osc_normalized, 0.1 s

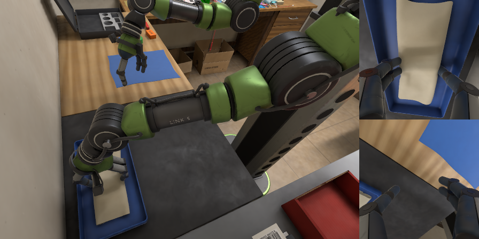R 538 -199 122, 0 0 -100, -70 -72 0, 80, tips 0 -49 145, 12 48 147, -12 48 146. L 671 132 27, -8 0 -100, 100 3 -8, 70, tips 0 45 145, 12 -42 147, -12 -42 147. Base. Camera 585 368 558, -27 -57 -77, -95 30 11

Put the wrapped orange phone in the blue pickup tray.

[0.000, 0.000, 0.000, 0.000, 0.000, 0.000, -0.26, 0.000, 0.000, 0.000, 0.000, 0.000, 0.000, 0.000, 0.000, 0.000, 0.004, 0.000, -0.008, -0.001, -0.015, 0.000, 0.13, 0.000, 0.000, 0.000, 0.000, 0.000, 0.000, 0.000, 0.000, 0.000, 0.000, 0.000, 0.000]
